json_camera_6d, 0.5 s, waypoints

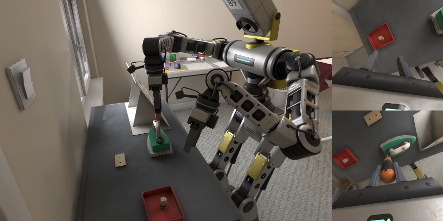R -35 -27 829, 5 90 43, -5 -43 90, 32. L 73 104 658, -33 91 24, 37 -10 92, 54. Base. Camera 574, -4 -90 -43
{"right": {"position": [-0.035, -0.027, 0.829], "rotation": [-0.997, 0.068, -0.023, -0.050, -0.431, 0.901], "gripper": 0.032}, "left": {"position": [0.073, 0.104, 0.658], "rotation": [-0.867, -0.390, 0.309, 0.375, -0.104, 0.921], "gripper": 0.054}, "base": [0.000, 0.000, 0.000]}

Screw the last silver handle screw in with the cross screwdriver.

{"right": {"position": [-0.033, -0.027, 0.832], "rotation": [-0.499, -0.350, 0.793, 0.865, -0.251, 0.434], "gripper": 0.000}, "left": {"position": [0.073, 0.105, 0.658], "rotation": [-0.867, -0.390, 0.309, 0.375, -0.104, 0.921], "gripper": 0.054}, "base": [0.000, 0.000, 0.000]}
